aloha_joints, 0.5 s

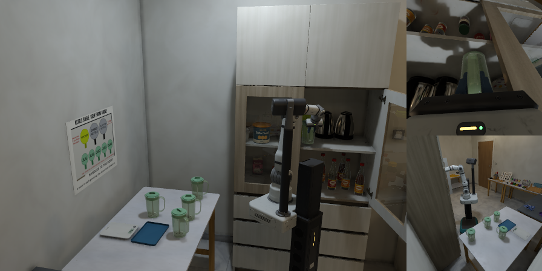R joints 85 3 99 29 55 -57, 190 -512 600, 43 -39 -81, 66 75 -1, 24. Torso joints 600. Base. Camera -1160 1678 1255, 74 -62 -27, -64 -77 -1
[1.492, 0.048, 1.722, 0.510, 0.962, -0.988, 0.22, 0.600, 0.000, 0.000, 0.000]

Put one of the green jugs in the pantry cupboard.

[1.376, 0.177, 1.589, 0.465, 0.907, -0.867, 0.01, 0.600, 0.000, 0.000, 0.000]
